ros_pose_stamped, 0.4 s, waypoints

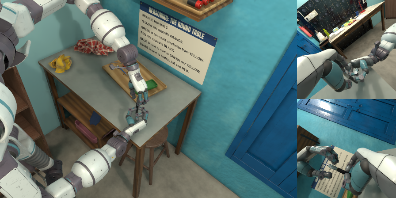R 571 192 106, 14 96 25, 99 -15 2, 0, tips 25 43 134, 27 69 136, 8 56 79. L 564 190 175, 1 0 -100, -50 87 0, 36, tips 21 -30 154, 34 -86 155, 9 -86 155. Base. Camera 368 -681 1110, 20 67 -72, 98 -20 8
right_pose: {position: {x: 0.5706, y: 0.1924, z: 0.1059}, orientation: {x: -0.459, y: -0.408, z: -0.602, w: 0.511}}
right_gripper: {position: 0.0000}
right_thumb: {thumb_x: 0.0245, thumb_y: 0.0426, thumb_z: 0.1336}
right_index: {index_x: 0.0272, index_y: 0.0686, index_z: 0.1357}
right_middle: {middle_x: 0.0084, middle_y: 0.0559, middle_z: 0.0788}
left_pose: {position: {x: 0.5642, y: 0.1896, z: 0.1746}, orientation: {x: -0.256, y: 0.967, z: -0.001, w: 0.004}}
left_gripper: {position: 0.0355}
left_thumb: {thumb_x: 0.0213, thumb_y: -0.0301, thumb_z: 0.1536}
left_index: {index_x: 0.0335, index_y: -0.0859, index_z: 0.1545}
left_middle: {middle_x: 0.0090, middle_y: -0.0861, middle_z: 0.1545}
base: {forward: 0.0000, left: 0.0000, turn_left: 0.000}

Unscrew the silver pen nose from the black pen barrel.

right_pose: {position: {x: 0.5696, y: 0.1930, z: 0.1055}, orientation: {x: -0.459, y: -0.408, z: -0.601, w: 0.511}}
right_thumb: {thumb_x: 0.0253, thumb_y: 0.0535, thumb_z: 0.1288}
right_index: {index_x: 0.0292, index_y: 0.0573, index_z: 0.1283}
right_middle: {middle_x: 0.0084, middle_y: 0.0560, middle_z: 0.0787}
left_pose: {position: {x: 0.5665, y: 0.1911, z: 0.1746}, orientation: {x: -0.040, y: 0.999, z: -0.001, w: 0.002}}
left_gripper: {position: 0.0361}
left_thumb: {thumb_x: 0.0213, thumb_y: -0.0297, thumb_z: 0.1535}
left_middle: {middle_x: 0.0089, middle_y: -0.0869, middle_z: 0.1547}
base: {forward: 0.0002, left: -0.0002, turn_left: 0.000}
